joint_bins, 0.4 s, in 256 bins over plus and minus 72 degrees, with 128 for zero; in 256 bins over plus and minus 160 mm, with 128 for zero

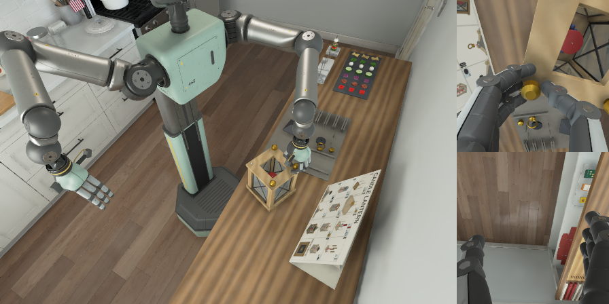R joints 41 138 -50 121 -72 30 67, 201 -593 423, 1 0 -100, 91 41 1, 126, tips 0 -75 145, 23 74 147, 0 74 147, -23 74 147. L joints 95 14 -108 79 -74 8 157, 578 64 222, 0 0 -100, -100 -2 0, 23, tips 0 19 145, 23 -6 146, 0 -21 147, -23 -14 147. Torso joints 929. Base. Camera 864 -557 1188, -45 40 -80, 72 69 -6

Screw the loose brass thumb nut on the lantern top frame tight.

128 128 127 128 128 127 128 255 128 128 128 128 128 128 128 128 128 128 128 128 133 127 119 131 135 133 73 9 128 126 127 128 129 128 128 130 128 128 129 128 131 128 128 128
